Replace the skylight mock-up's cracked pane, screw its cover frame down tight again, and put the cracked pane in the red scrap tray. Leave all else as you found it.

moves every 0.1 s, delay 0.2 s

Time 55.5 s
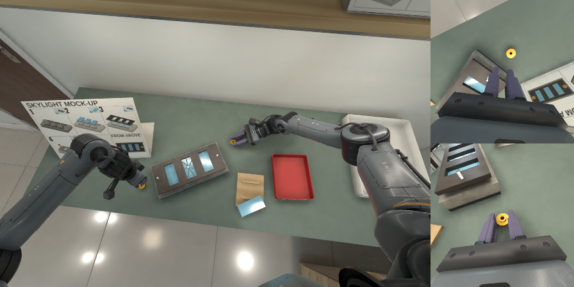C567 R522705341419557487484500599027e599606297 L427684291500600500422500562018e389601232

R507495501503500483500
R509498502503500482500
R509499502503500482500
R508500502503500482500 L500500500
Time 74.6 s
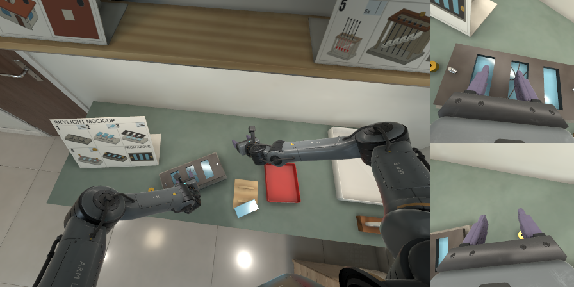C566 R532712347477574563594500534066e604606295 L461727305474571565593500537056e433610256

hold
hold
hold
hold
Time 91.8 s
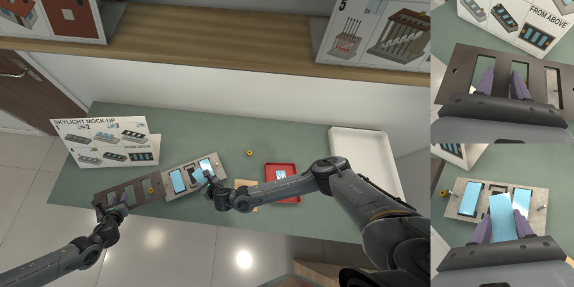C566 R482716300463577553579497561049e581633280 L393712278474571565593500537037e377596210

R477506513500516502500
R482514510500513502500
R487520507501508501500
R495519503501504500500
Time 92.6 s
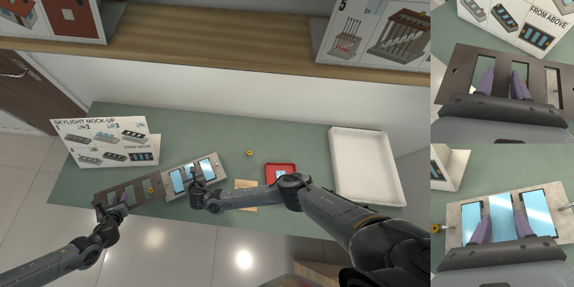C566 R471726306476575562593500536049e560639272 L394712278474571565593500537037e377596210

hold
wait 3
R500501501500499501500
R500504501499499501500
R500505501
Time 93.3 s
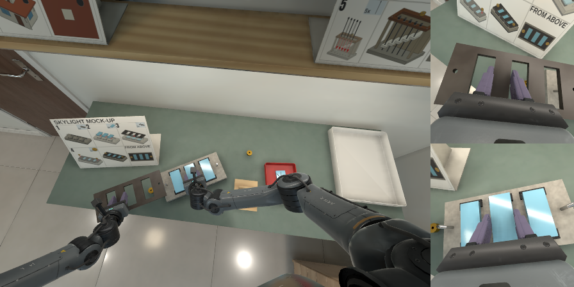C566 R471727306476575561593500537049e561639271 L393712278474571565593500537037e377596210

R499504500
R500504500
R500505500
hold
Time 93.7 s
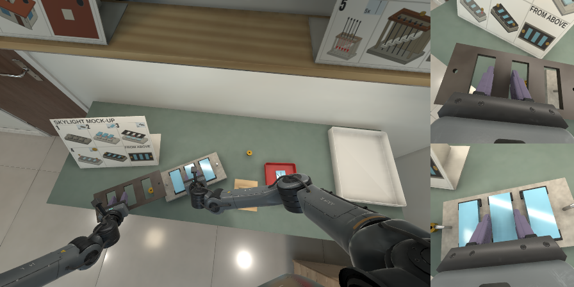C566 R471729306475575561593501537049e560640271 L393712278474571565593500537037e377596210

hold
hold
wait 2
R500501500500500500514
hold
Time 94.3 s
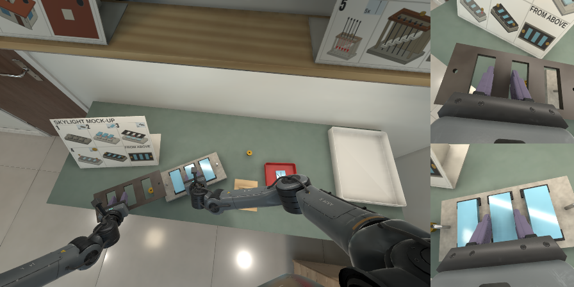C566 R471730307475575561593501537049e560640270 L393712278474571565593500537037e377596210

hold
hold
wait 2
R500493500
R500481500
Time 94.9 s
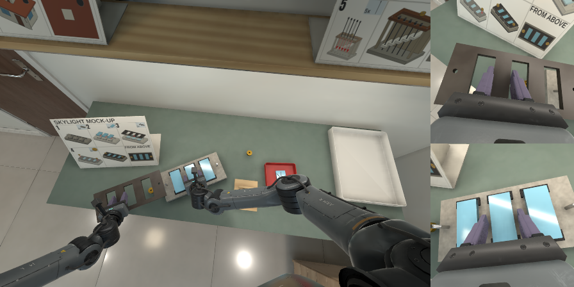C566 R471730307475575561593501537063e559640270 L393712278474571565593500537037e377596210

R502469503 L507499503e501504499
R506459506 L518499508e503510497
R517464513 L532499513e507518497
R532480522501501500500 L543500516e511523500
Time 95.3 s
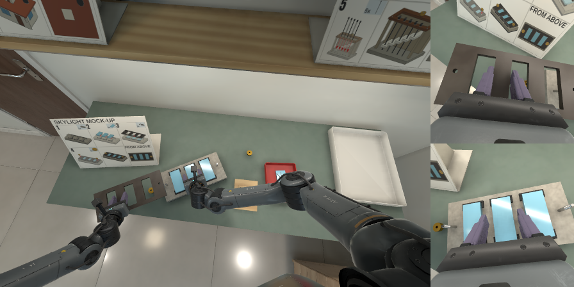C566 R471720307475576561593501537063e567637276 L395712279474571565593500537037e377598209

R541493527 L549500519e515523510
R543498529 L549499520
R543500530500501500500 L549498521
R542500530 L549499519
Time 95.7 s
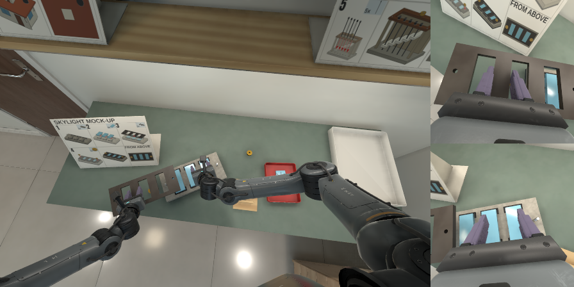C566 R486712316475575561593501537063e583633280 L415712286473571565593501537037e384607214

R543500529501501500500 L550499519
R543499528 L549499520
R543499528500501500500 L548499520501501499500
R543500529500501500500 L548499519
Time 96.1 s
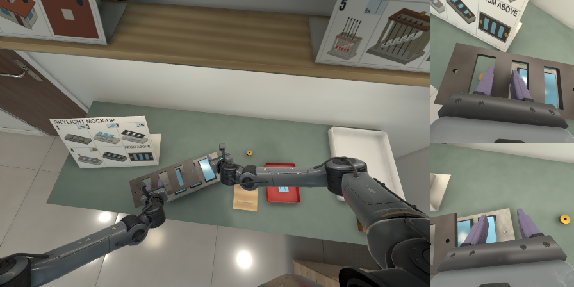C566 R505712329476575562594500535063e598627281 L437712295473571565593501537037e395616223

R540500527500501500500 L543501517
R536500524 L534505513500500499500
R529500520501501500500 L521508508
R520500513 L510510504
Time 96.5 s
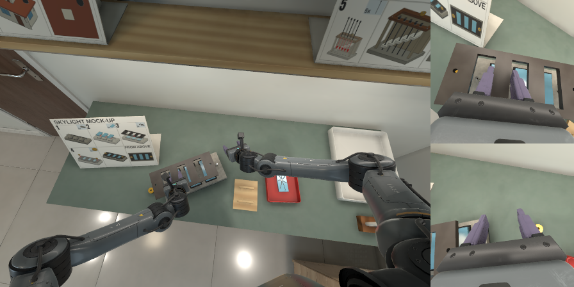C566 R524711342477575563594500534063e608620281 L457713303474571565593500537037e408623230

R510500507 L503509501
R504500503 L500505500
L500502500
hold
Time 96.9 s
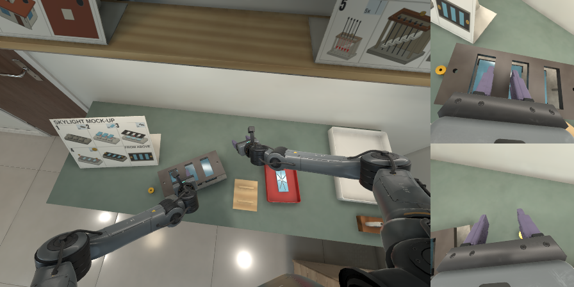C566 R532712347478574563594500533063e611618281 L461717305474571565593500537037e412625231

hold
hold
L499501500
L500504500
L500506500
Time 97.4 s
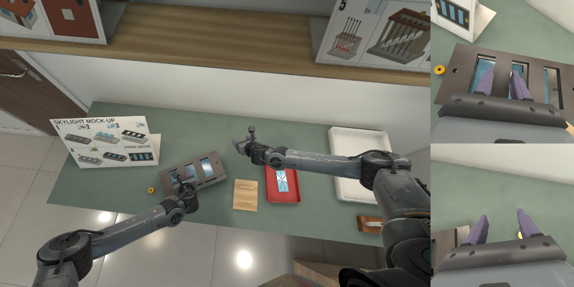C566 R532712347478574563594500533063e611618281 L461718305474571565593500537037e412625231

L501506500
L500506500
L500506500
L500508500
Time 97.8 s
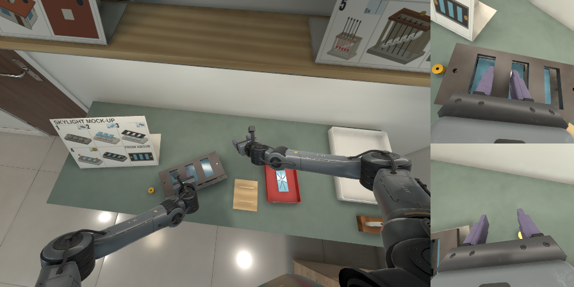C566 R531712347478574563594500533063e611618281 L461721305474571565593500537037e414627231

L500510500
L501509500
L500508500
L500505500
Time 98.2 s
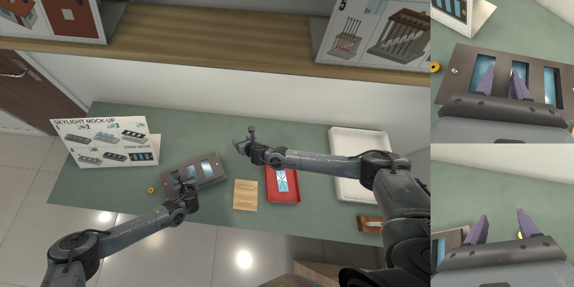C566 R532712347478574563594500533063e611618281 L461725305474571565593500537037e417628231

hold
hold
L500499500
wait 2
R500499501
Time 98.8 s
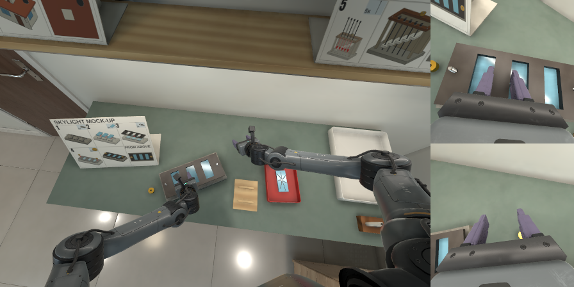C566 R532712347478574563594500533063e611618281 L461727305474571565593500537037e418629231

L500500500500500500514
hold
L500500500
hold
hold
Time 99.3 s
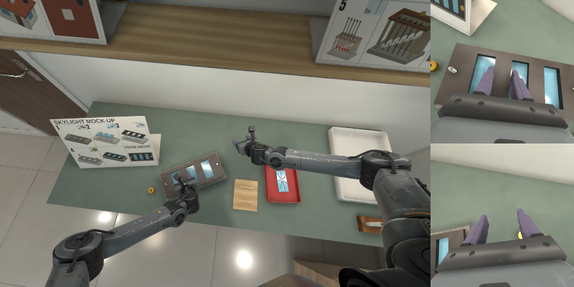C566 R532711347478574563594500533063e611618281 L461727305474571565593500537038e418629231

hold
L500499500
R502501499497500499500 L500490499
R506502498493500498497 L500479498500499500500
R509502497490500497500 L494472495498496496500
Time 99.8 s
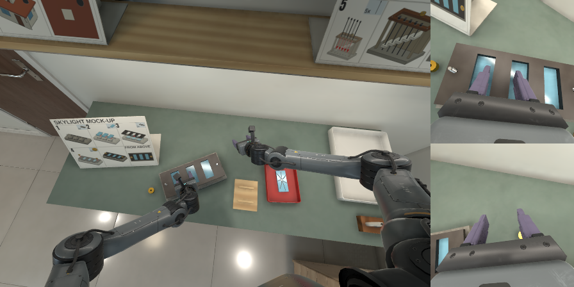C566 R532712347478575563594500533063e611618281 L461726305474571565593500537051e417628231

R511503495488500495500 L486469492496492490500
R511503495486500495500 L475479491493487485500
R512503495485500495496 L467494490491482482500
R513503495485500495500 L464502489490479481500
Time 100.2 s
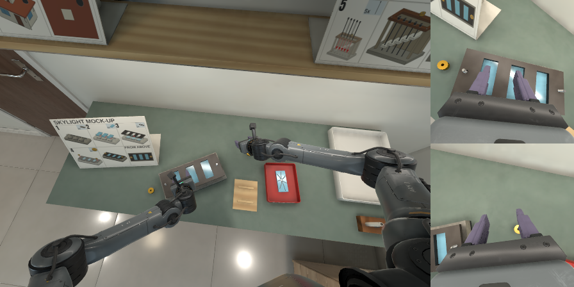C566 R536713345482585550594500533060e611616283 L457714302476577560589492545051e405626221

R513504494485500494500 L463502489490478482500
R512504495485500494500 L462502490489478484500
R512505495485500495496 L461502489488476485500
R512510495485500495500 L462501488487475485500
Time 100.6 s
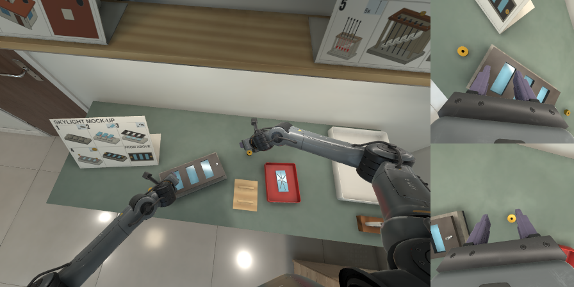C566 R541714343490595530594500533056e607615287 L441714297484590540565479573051e405634204

R511517494485500494500 L462502488486475487500
R507520495488500495500 L466509489486472489500
R504521497492500497500 L474518491487469490500
R504520498495500498500 L486526494490471493500
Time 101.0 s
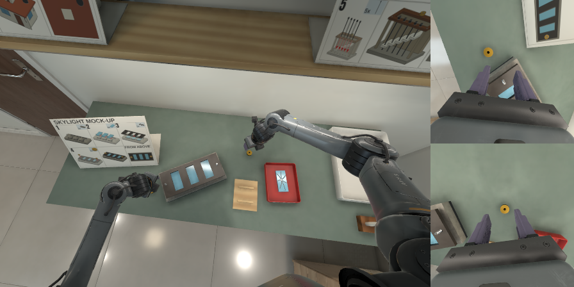C566 R546720340497600508594500533052e597617291 L423715292493598517528486595051e413638205

R502517499497500499500 L496529498494477496500
R500513500 L500525499496483498500
R500510499499500499500 L500517500498488500500
R500507500 L500510501499492500500
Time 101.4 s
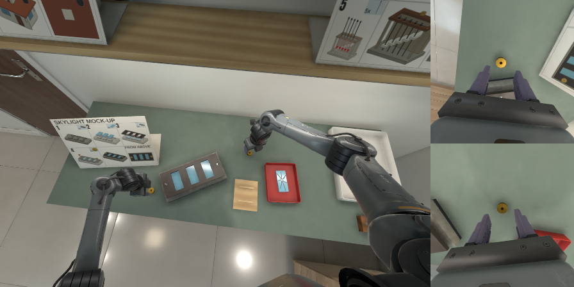C566 R548728340499600501594500533052e589619292 L418727289500600502487498599051e418639212

L500506500499496500500
R500502500
hold
hold
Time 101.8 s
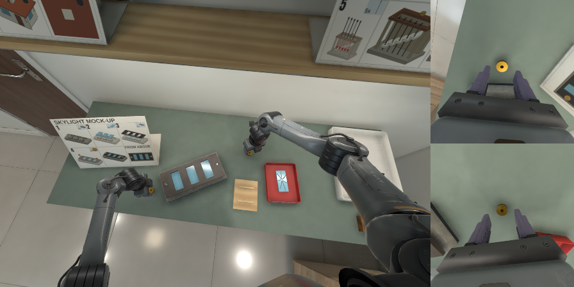C566 R547731340500600500594500533052e587620292 L418731289500600500477500597051e420639214

hold
hold
R500507501500499500500 L499508499500497500500
R500515501500498500500 L499515499500495500500
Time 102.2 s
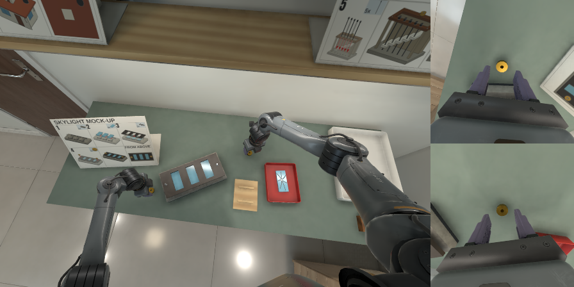C566 R547731339500600500594500533052e587620292 L418731289500600500477500597051e420639214

R499519499 L499519499500496500500
R500519500500499500500 L499519500501497500500
R500515500 L500515500
R500510500 L500510500
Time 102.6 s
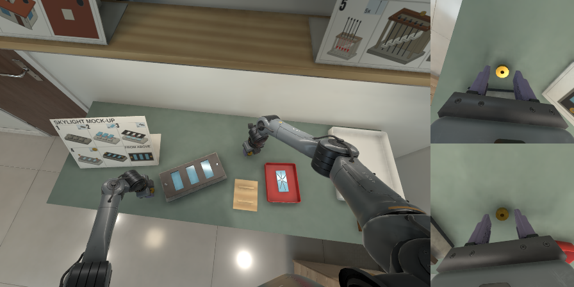C566 R547739340500600500594500535052e580623292 L418739289500600500471500596051e421639216

R500505500 L500505501
hold
L500500500
R501500500500500500467 L500500499500500500467
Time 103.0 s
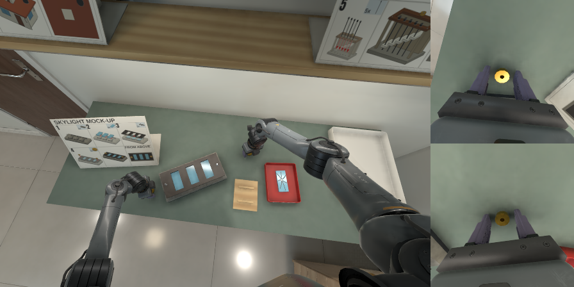C566 R547741340500600500594500535052e577624291 L418742289500600500471500596051e421638217

R501501500
R500501500 L500501500
hold
hold
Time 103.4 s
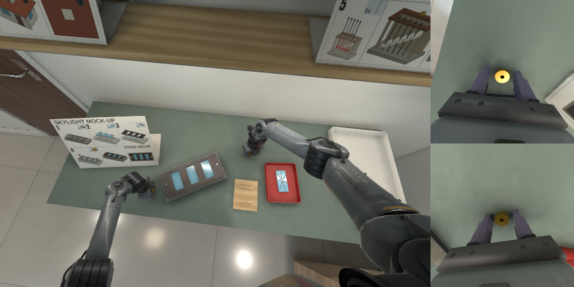C566 R547742340500600500594500535032e577624291 L418742289500600500471500596039e421638217

hold
hold
hold
R500493500500495500500 L500495500500496500500
R500486500500491500500 L500490500500491500500
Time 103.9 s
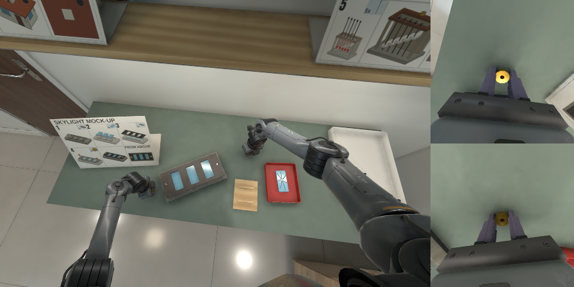C566 R547742340500600500594500535029e577624291 L418742289500600500471500596029e421638217

R500479501500487500500 L501485501500487500500
R500475501499484500500 L500482501499484500500
R500473500499483500500 L500481500499482500500
R500472500500483500500 L500481500500482500500
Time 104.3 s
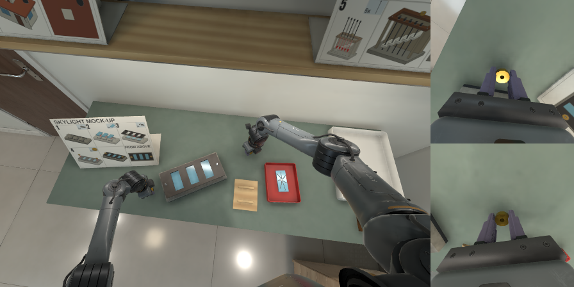C566 R547733340500600500585500553029e585619293 L418736289500600500453500588029e422640213

R501473499500482500500 L501481500500483500500
R500473500499482500500 L500481500500483500500
R495476498499483500500 L500481501500482500500
R488481495500483500500 L500481500500482500500
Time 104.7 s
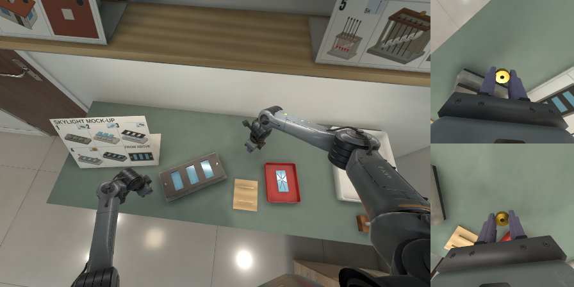C567 R549722337500600500567500574029e595614294 L420728286500600500430500572029e429645207

R478490490500482500500 L500481500500483500500
R468497486500482500500 L500482500500483500500
R463500483500483500500 L505485501499482500500
R464501483500483500500 L511489502499482500500
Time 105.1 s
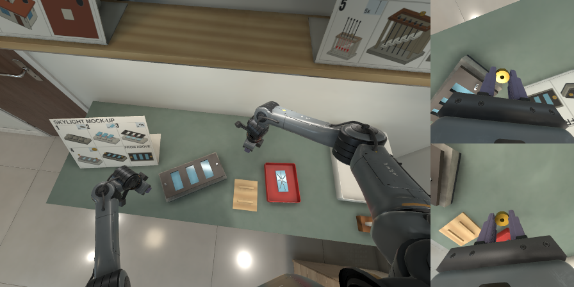C566 R538716336500600500545500589029e591611298 L418719289500600501414500550029e433646208

R465501484500482500500 L520495504500483500500
R464501484500482500500 L525500506500483500500
R463501483500483500500 L527501507500483500500
R464500484500483500500 L526501506500483500500
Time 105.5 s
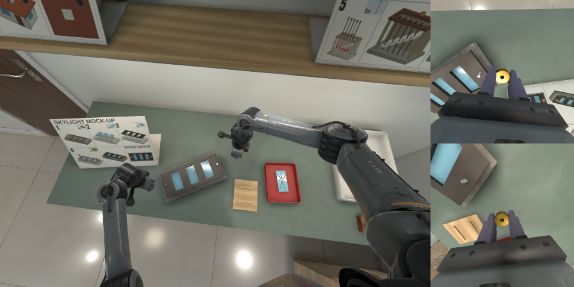C566 R522716328500600500519500598029e581613299 L426716290500600500403500525029e440647207

R465500484500483500500 L525502506500483500500
R467501485500484500500 L523503506500484500500
R475503489500487500500 L516505504501486500500
R485505494500490500500 L508507502501489500500
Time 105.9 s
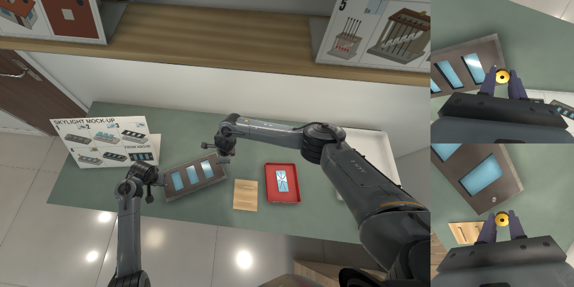C566 R506717321500600500492500600029e569614300 L437717293500600500400500499029e444648207

R493507496500493501500 L503507501500493500500
R497506499500495501500 L501505501500495500500
R500504500500497500500 L500503500
R500502500 L500501499500499500500
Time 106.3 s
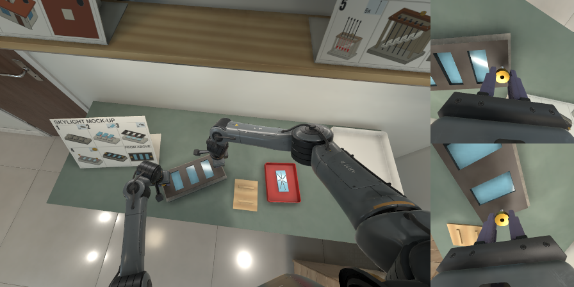C566 R502719319500600500480500598029e564615299 L439720294500600500401500486029e445648207

R500501500 L500500500
hold
hold
hold
L500500500
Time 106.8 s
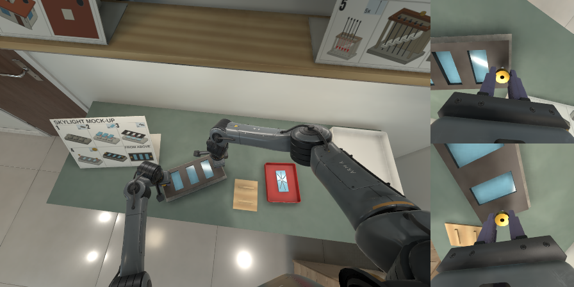C566 R502720319500600500480499598029e564615299 L439720294500600500401500485029e445648207

R500502500 L500502499
R500504500 L500504499
R500505500 L500504499
R500505500500499500500 L500504500
R500504500 L500505500
R500504500 L500505500
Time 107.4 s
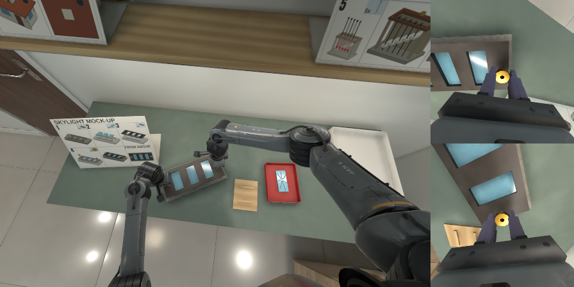C566 R502722319500600500479500598029e563615298 L439722293500600500401500485029e444648207

R500505500 L500505499
R500505500 L500505499
R500505500 L500505499
R500505499 L500505499
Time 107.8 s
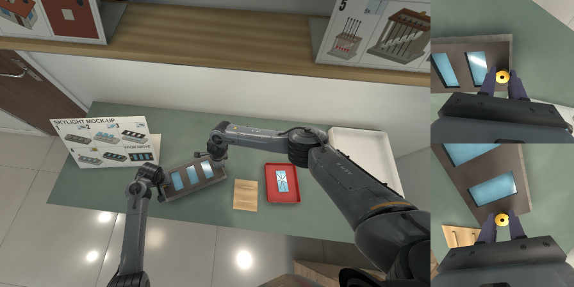C566 R502724319500600500479500598029e562616298 L439724293500600500401500485029e443648207

hold
hold
R499501500500523500500 L500501499500523500500
R499501500500546500500 L500501499500546500500
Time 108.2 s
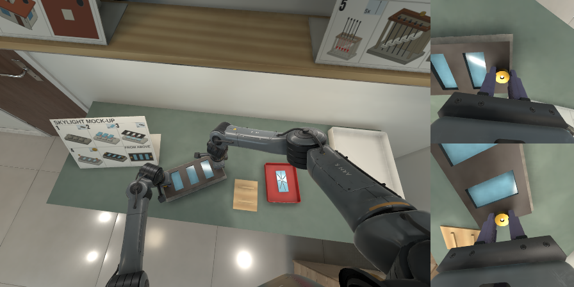C566 R502725319500600500479500598029e561617297 L439725293500600500401500485028e443647207

R499501500500553500500 L500501499500553500500
R499501500500554501500e504516487 L501501500500553501500
R499501500500554501500 L501501500500553501500
R499501500500554500500 L501501500500553500500
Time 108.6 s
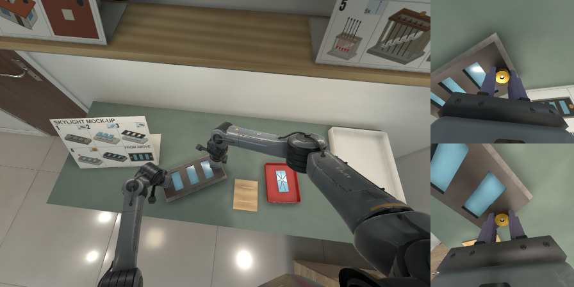C566 R502725319500600500542500591029e563622293 L439725293500600500412500548028e435645211

R499501500500554500500 L501501500500553500500
R499501500500554501500 L501501499500553500500
R499501500500554501500 L501501499500553500500
R499501500500554500500 L501501499500553500500
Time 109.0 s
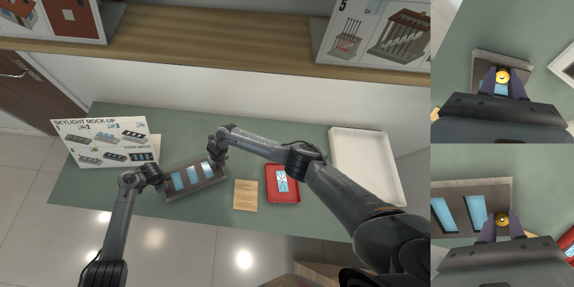C566 R502725319500600500595500530029e564628288 L439725294500600500476500597028e426640218

R499501500500554500500 L501501499500553500500
R499501500501554501500e500515482 L501501499500553500500
R499502500501554500500 L501501499500553500500
R499502500500553500500 L501502498500552500500
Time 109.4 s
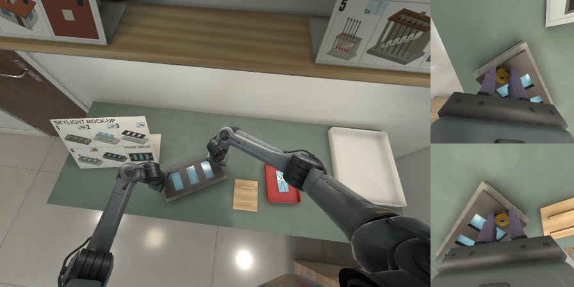C566 R502725319500600500587500451029e564633281 L439725294500600500555500583028e418634224

R499502500500554501500 L501502498500553500500
R499502500500554501500 L501502498500553500500e492491508
R499502500500554501500 L501502498500553500500
R499502500500554501500 L500502498500553500500
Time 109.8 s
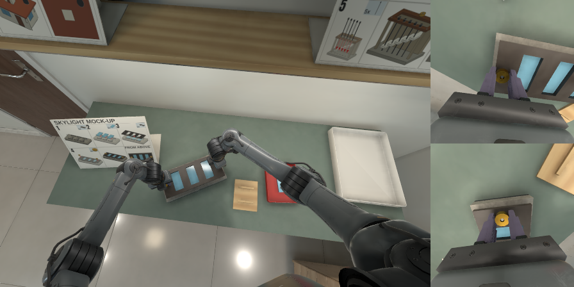C566 R502725319500600500523500403029e563639272 L439726294500600500599500516028e414628229

R499502500500554500500 L500502498500553500500
R499502500500554500500 L500502498500553500500
R499502500500554501500 L500502498500553500500
R500502500501554501500 L500502499500553500500
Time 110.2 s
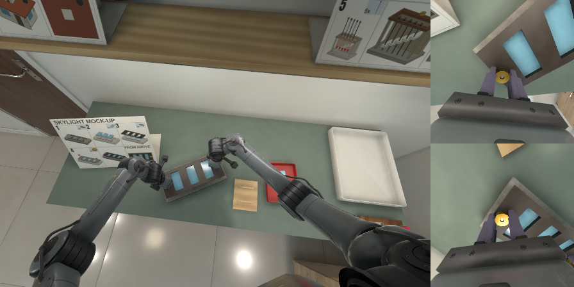C567 R504727317501600500445500417029e563645260 L442727291500600500579500439028e413624231

R500502500500554501500 L500502499500553500500
R500502500500551500510 L500502499500550500510e498482516
R500502500500534500500 L499502499500533501500
R499502500500516501500 L499502499500515501500e501490509
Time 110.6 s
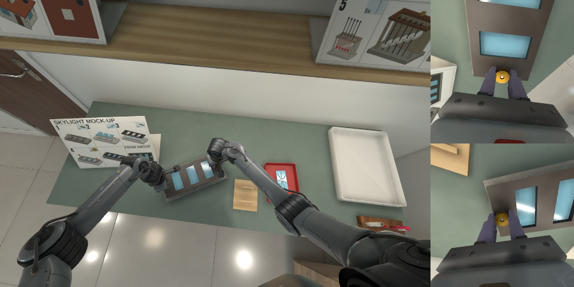C567 R504727317500600500401500483029e560648252 L442727291501600500510500401028e411617237

L499502499500503500500
R500500500500496500500 L499502500500494500500
R500500499500477500500 L501501501500476500500
R501499501500458500500 L502499502500459500500
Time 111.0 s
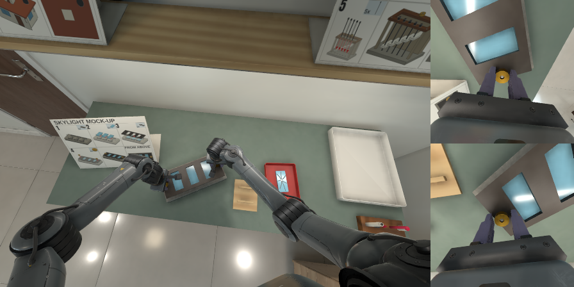C566 R502726319500600500400500505039e557647253 L439726293500600500489500401038e409613241

R501500501500451500500 L501499501500451500500
R499500500500450500500 L500500501500450500500
R500500499500450500500 L500500501500450501500
R500499500500451500500 L500500500500450501500
